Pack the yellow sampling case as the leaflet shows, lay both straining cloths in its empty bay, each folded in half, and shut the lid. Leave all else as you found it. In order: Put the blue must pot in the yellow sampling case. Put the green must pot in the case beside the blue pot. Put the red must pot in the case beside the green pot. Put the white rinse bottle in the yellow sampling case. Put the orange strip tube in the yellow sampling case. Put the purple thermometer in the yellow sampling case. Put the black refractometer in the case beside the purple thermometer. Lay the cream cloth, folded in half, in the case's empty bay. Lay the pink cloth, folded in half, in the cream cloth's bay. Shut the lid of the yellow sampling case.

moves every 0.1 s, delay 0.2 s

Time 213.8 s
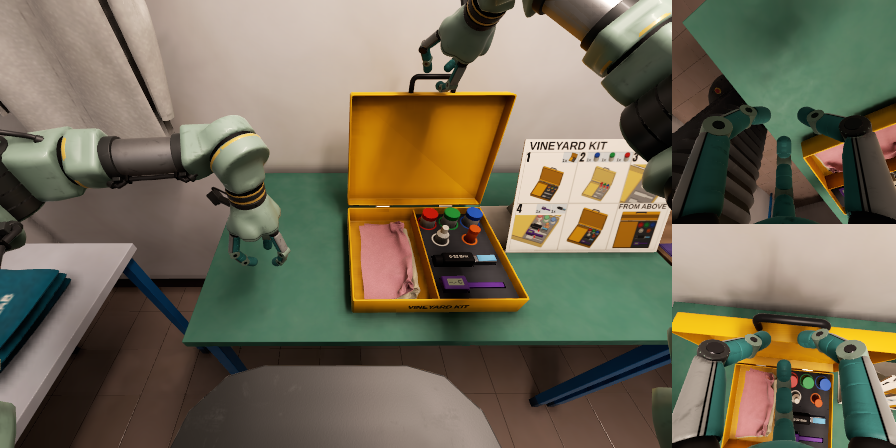C546 R556555413495577564590532469034t500475646i522513646m478512647e588532315 L465615335500600500498500600035t500526646i522487647m478487647e399551310 E500546

hold
hold
hold
hold
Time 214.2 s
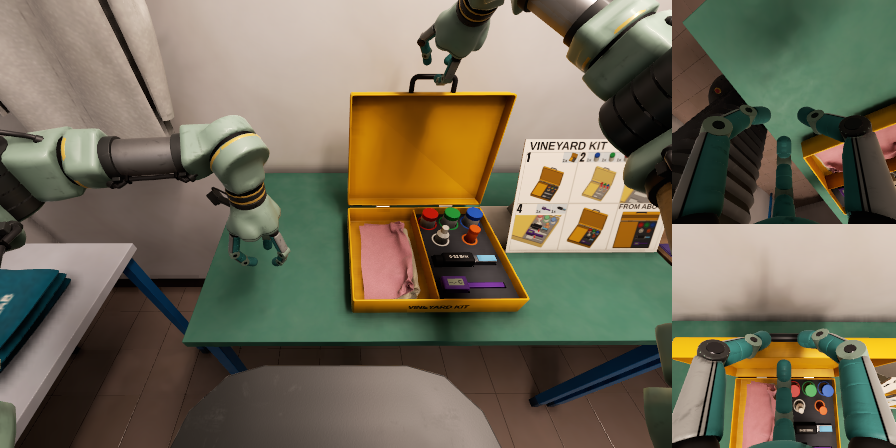C546 R556553417499574567587533464034t500475646i522513646m478512647e584532316 L465615335500600500498500600035t500526646i522487647m478487647e399551310 E500546

hold
L501500499
R500499498 L501500499
hold
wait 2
